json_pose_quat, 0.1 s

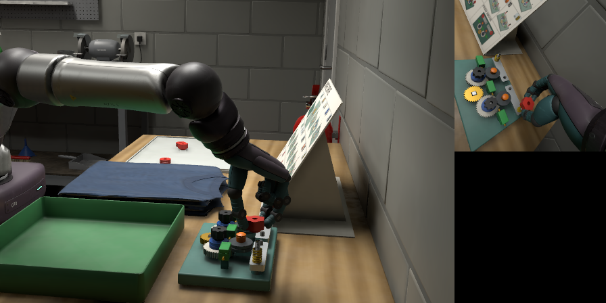R 690 -290 110, -1 1 -100, 82 57 0, 23, tips 15 26 124, 24 65 126, 6 64 125, -10 43 56, -22 42 51. Base. Camera 733 -1094 412, -11 97 -24, 99 11 2
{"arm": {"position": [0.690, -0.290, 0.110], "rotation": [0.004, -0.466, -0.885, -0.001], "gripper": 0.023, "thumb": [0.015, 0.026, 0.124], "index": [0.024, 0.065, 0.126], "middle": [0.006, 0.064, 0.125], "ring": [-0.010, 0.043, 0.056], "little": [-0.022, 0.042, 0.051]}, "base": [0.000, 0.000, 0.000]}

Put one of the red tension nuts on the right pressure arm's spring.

{"arm": {"position": [0.695, -0.301, 0.102], "rotation": [0.002, -0.464, -0.886, 0.001], "gripper": 0.008, "thumb": [0.016, 0.039, 0.121], "index": [0.023, 0.056, 0.124], "middle": [0.006, 0.059, 0.123], "ring": [-0.010, 0.042, 0.056]}}
